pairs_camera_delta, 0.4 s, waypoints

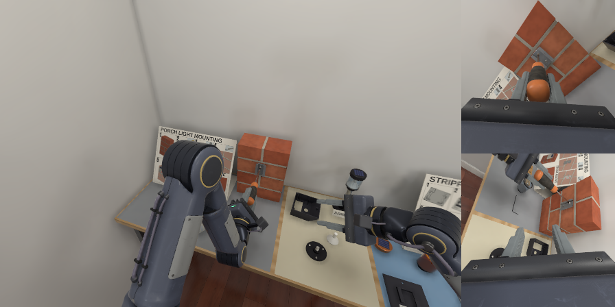R 259 166 552, -52 10 85, 5 -99 15, 48. L 75 151 717, 32 -56 77, 54 77 33, 29. Base. Camera 746, 0 -81 -59

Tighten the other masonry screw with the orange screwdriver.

R: position x=+0 y=+0 z=+0 | L: position x=-2 y=+4 z=-6 rotation rx=-9.3 ry=+16.3 rz=-22.4 grip=-29 | base forward=+0 left=+0 turn_left=+0.0
